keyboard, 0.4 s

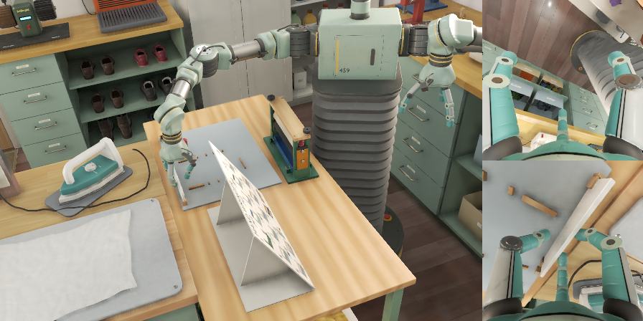R -296 925 1188, -7 100 -2, -95 -7 -31, 45, tips 0 -30 147, 26 15 147, -27 15 147. L 500 721 1167, 0 100 0, -98 0 19, 142, tips 0 82 147, 71 -41 147, -71 -41 147. Base. Camera 1875, -5 59 80, 100 9 0

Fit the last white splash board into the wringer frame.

R> x15 thumb 0 5 0 index -4 -2 -1 middle 4 -2 -1
